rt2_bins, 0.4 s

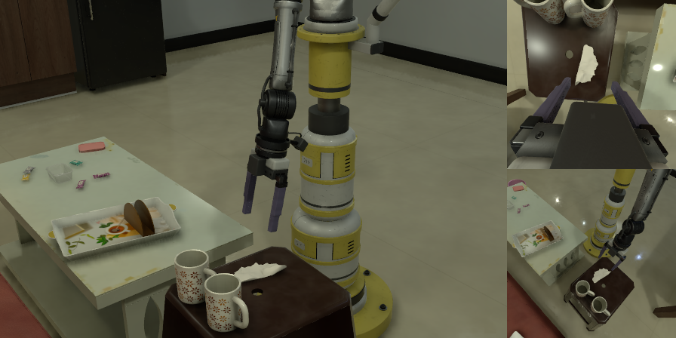R 456 279 601, 20 -3 -98, -4 -100 2, 80. Camera 1159 1208 1241, -54 -73 -42, -80 61 -3

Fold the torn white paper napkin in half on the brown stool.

1 128 128 128 128 128 128 1
